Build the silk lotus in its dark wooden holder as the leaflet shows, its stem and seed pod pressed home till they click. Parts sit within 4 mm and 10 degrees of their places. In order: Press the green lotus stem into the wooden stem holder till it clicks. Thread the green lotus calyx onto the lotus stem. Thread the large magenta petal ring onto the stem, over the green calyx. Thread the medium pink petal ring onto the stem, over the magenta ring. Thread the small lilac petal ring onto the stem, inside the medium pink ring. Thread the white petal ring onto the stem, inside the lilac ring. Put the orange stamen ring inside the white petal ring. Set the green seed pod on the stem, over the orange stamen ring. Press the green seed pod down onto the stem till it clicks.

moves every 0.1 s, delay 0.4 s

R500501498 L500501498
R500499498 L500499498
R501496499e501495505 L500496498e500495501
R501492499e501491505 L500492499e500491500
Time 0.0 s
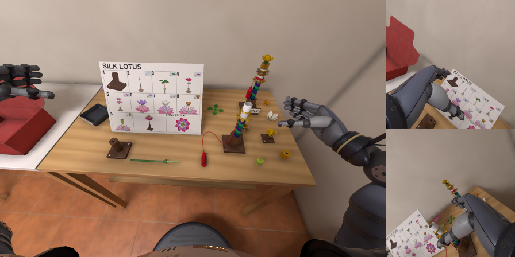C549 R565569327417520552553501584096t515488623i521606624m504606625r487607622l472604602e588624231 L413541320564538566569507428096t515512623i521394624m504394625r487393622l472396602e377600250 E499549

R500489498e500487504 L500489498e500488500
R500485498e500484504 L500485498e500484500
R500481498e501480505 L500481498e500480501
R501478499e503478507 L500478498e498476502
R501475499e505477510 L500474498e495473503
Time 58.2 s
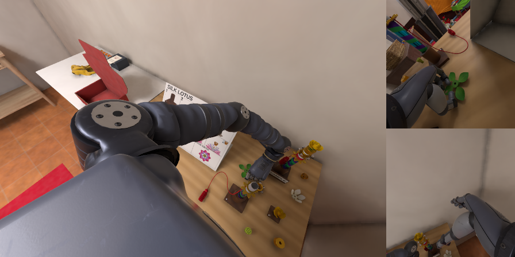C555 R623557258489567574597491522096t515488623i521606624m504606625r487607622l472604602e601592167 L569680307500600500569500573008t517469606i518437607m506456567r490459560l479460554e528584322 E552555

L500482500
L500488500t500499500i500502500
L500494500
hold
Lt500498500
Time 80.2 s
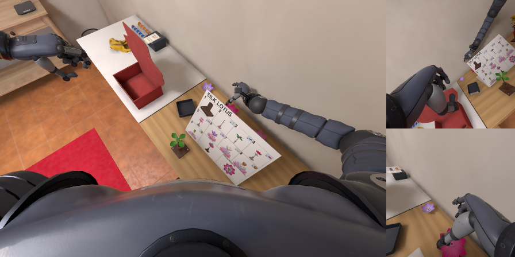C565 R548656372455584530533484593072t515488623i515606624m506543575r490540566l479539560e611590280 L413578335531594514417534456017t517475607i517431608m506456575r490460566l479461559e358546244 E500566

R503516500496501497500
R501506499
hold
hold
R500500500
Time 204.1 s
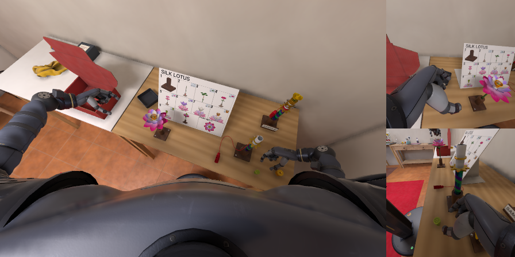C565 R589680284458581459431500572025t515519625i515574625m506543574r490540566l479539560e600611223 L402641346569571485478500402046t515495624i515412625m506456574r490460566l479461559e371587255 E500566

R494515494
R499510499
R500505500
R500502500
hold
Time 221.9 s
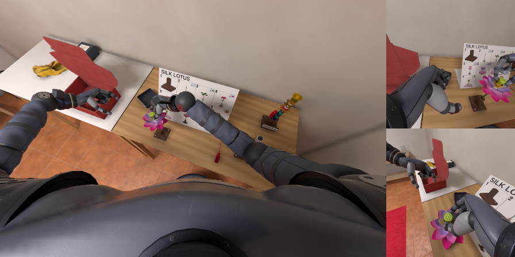C565 R451641334448581473457502590011t515529625i515566626m506544573r490540565l478539559e552618280 L402641346569571485478500402046t515495624i515412625m506456574r490460566l479461559e371587255 E500566

hold
hold
Rt500502500i500499500
Rt501500500i500501500
Rt500498500i500502500
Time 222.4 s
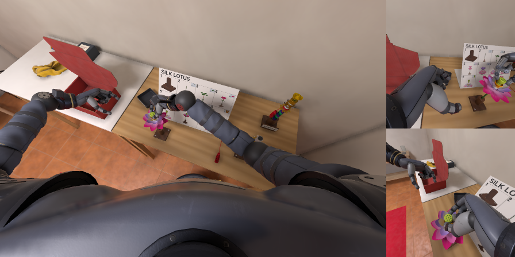C565 R451639334448581473457502590011t514529624i515565626m507544571r490541563l478539558e552618280 L402641346569571485478500402046t515495624i515412625m506456574r490460566l479461559e371587255 E500566

Rt500497500i500503500
Rt500496500i500504500
Rt500492500i500507500m500500501r500500501l500500501
Rm500500502r500500502
Rt501496500
Rm500500502l501500501
hold
Rr500499501
R500499500
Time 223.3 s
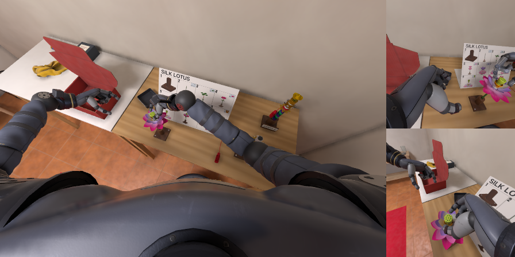C565 R451639334448581473457502590023t514521624i515573626m507544572r490541564l478539558e552618280 L402641346569571485478500402046t515495624i515412625m506456574r490460566l479461559e371587255 E500566

R500496500
R500490500
R503484501
R506479503
R513475507
R523471511e517491516
R530469514e529484524
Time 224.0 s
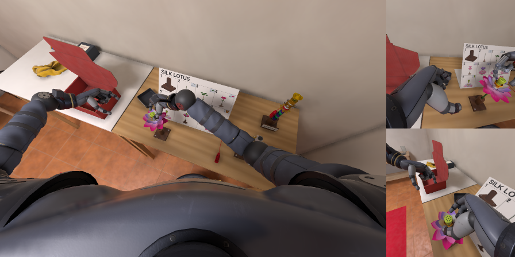C565 R451637334448581473457502590024t515519624i515574626m507544574r490540566l479539559e552618281 L402641346569571485478500402046t515495624i515412625m506456574r490460566l479461559e371587255 E500566

R532469515e531480524
R527474513e526482519
R518482508e516488511
R509490504
R503496501
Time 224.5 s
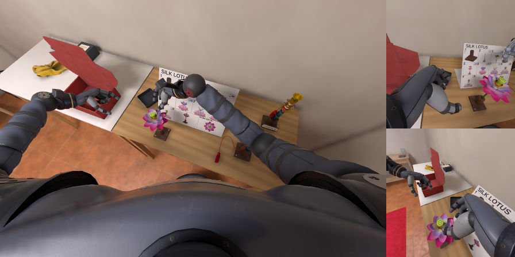C565 R460623339448581474457501590024t515519624i515574626m507544574r490540566l479539559e560613288 L402640346569571485478500402046t515495624i515412625m506456574r490460566l479461559e371587255 E500566

R500499500
hold
hold
hold
hold
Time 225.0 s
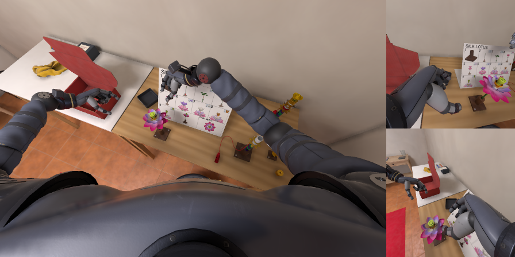C565 R469614343448581473457502590024t515519624i515574626m507544574r490540566l479539559e568608294 L402641346569571485478500402046t515495624i515412625m506456574r490460566l479461559e371587255 E500566

hold
hold
hold
hold
hold
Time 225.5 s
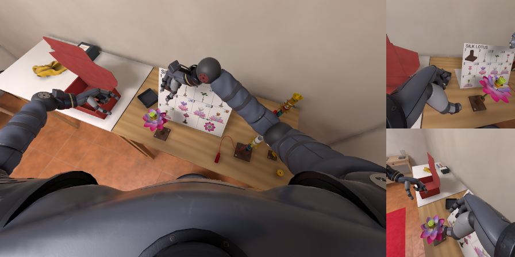C565 R469614343448581473457502590024t515519624i515574626m507544574r490540566l479539559e567608294 L402641346569571485478500402046t515495624i515412625m506456574r490460566l479461559e371587255 E500566

hold
hold
hold
hold
hold
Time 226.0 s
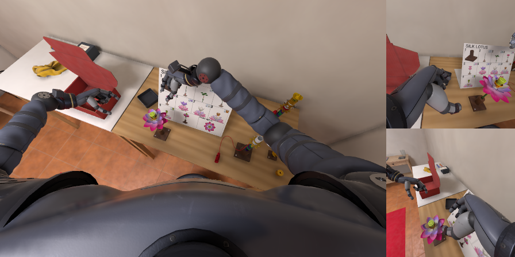C565 R469614343448581473457502590024t515519624i515574626m507544574r490540566l479539559e567608294 L402641346569571485478500402046t515495624i515412625m506456574r490460566l479461559e371587255 E500566

done
